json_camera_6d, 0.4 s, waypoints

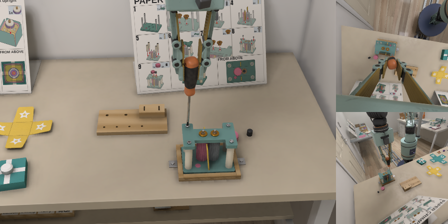R 52 -101 1054, 0 78 63, -100 4 -6, 31. Base. Camera 869, 0 -77 -63
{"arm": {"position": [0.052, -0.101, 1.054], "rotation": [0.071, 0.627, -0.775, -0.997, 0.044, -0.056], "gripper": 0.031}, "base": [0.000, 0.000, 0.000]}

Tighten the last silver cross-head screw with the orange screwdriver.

{"arm": {"position": [0.053, -0.097, 1.056], "rotation": [-0.539, 0.532, -0.654, -0.843, -0.339, 0.419], "gripper": 0.019}, "base": [0.000, 0.000, 0.000]}
